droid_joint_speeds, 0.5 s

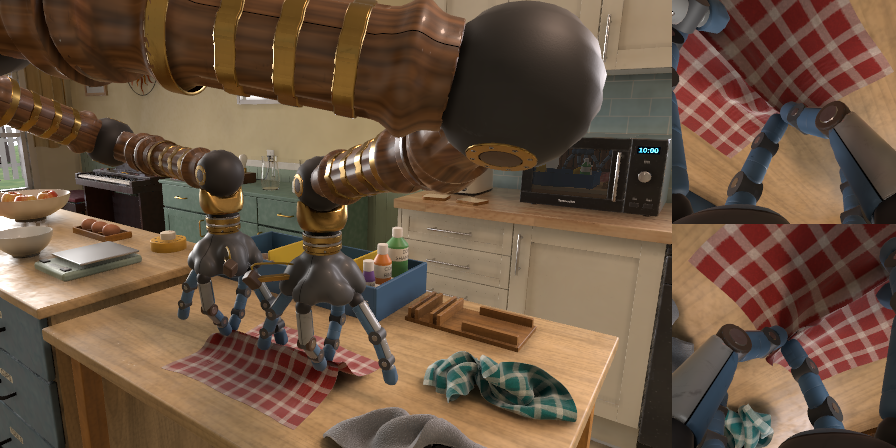R joints 69 83 -116 129 67 -75 54, 482 -301 51, 0 0 -100, 98 17 0, 0, tips 0 -9 179, 116 0 177, 0 9 178, -116 0 177. L joints 18 70 -102 114 67 -87 109, 472 -82 51, 0 0 -100, -98 -17 0, 0, tips 0 9 179, 116 0 177, 0 -8 180, -116 0 177. Torso joints 413. Base. Camera -69 -758 437, 77 60 -23, 62 -79 0

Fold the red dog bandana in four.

[0.01, 0.09, 0.10, 0.10, 0.12, -0.04, 0.04, 1.00, 0.000, 0.000, 0.000, 0.000, 0.000, 0.000, 0.000, 0.000, 0.000, 0.000, 0.000, 0.000, 0.02, 0.06, 0.09, 0.10, 0.09, -0.08, 0.04, 1.00, 0.000, 0.000, 0.000, 0.000, 0.000, 0.000, 0.000, 0.000, 0.000, 0.000, 0.000, 0.000, -0.001, 0.000, 0.000, 0.000]
